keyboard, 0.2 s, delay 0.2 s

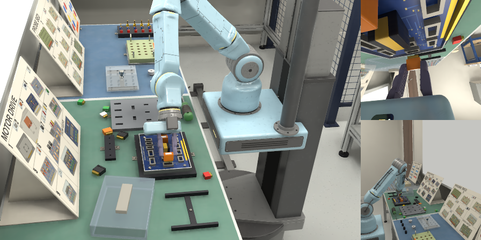R 6 787 1049, 10 74 -66, 99 0 15, 27. Base. Camera 852, 2 54 84, 100 -4 0

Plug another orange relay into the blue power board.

> f5 x27
